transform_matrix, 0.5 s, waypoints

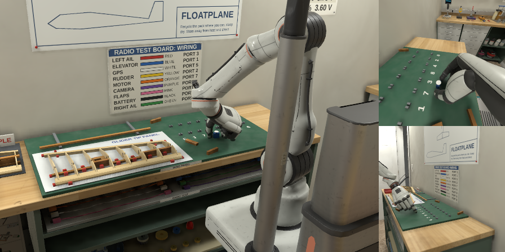R 517 -64 34, 51 -6 -86, -13 -99 -1, 21, tips 21 37 177, 21 97 179, 9 62 105, -14 57 94, -30 55 84. Camera -654 720 669, 80 -45 -40, -47 -88 4
matrix: 0.850 -0.133 0.509 0.517 -0.121 -0.991 -0.058 -0.064 0.513 -0.012 -0.859 0.034; gripper: 0.021; thumb: 0.021 0.037 0.177; index: 0.021 0.097 0.179; middle: 0.009 0.062 0.105; ring: -0.014 0.057 0.094; little: -0.030 0.055 0.084

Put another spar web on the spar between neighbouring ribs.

matrix: 0.850 -0.134 0.510 0.509 -0.121 -0.991 -0.057 -0.063 0.513 -0.013 -0.858 0.063; gripper: 0.022; index: 0.021 0.096 0.179; middle: 0.009 0.062 0.106; ring: -0.015 0.057 0.094; little: -0.030 0.056 0.085
